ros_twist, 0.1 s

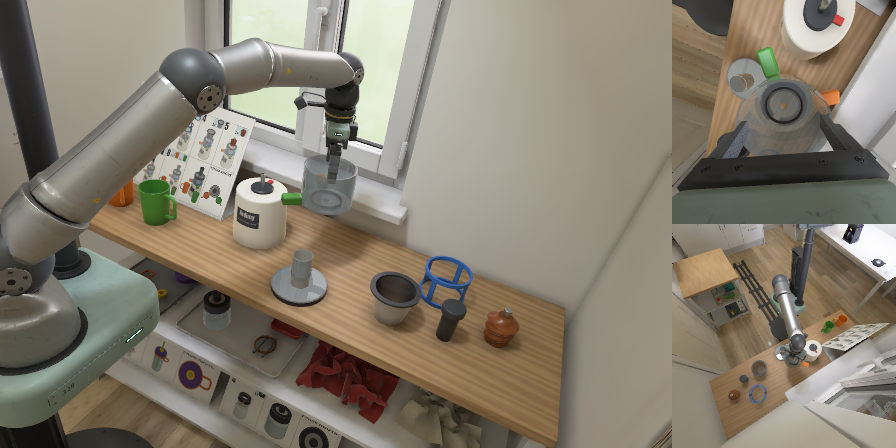R 286 596 274, 0 0 -100, -46 89 0, 102. Camera 656 -303 749, -29 79 -54, 89 43 14

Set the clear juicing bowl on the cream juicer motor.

twist: {linear: {x: -0.080, y: -0.013, z: 0.081}, angular: {x: 0.01, y: 0.01, z: 1.13}}
gripper: {position: 0.110}
